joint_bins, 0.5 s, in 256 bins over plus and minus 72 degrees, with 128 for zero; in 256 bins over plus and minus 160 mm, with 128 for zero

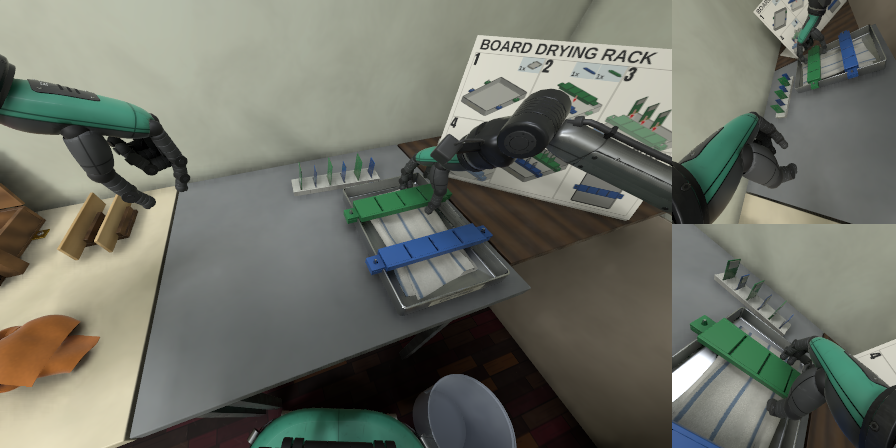R joints 83 59 -63 114 66 -67 31, 569 -159 50, -2 5 -100, 92 39 0, 65, tips 15 9 124, 24 89 126, 6 88 125, -10 40 64, -22 40 56. L joints 117 88 -75 130 105 -72 3, 435 236 177, -1 0 -100, -75 66 1, 15, tips 15 -25 125, 15 -67 126, 6 -43 74, -10 -40 66, -21 -39 59. Torso joints 124. Base. Head 1 32. Camera 215 2 371, 65 2 -76, 2 -100 -1

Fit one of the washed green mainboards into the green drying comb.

128 128 128 128 128 128 128 161 128 128 128 128 127 128 128 127 128 128 128 130 128 128 130 128 128 128 128 128 128 128 0 128 118 125 130 138 125 128 128 127 128 128 127 128 129 127 128 128 128 128 128 128
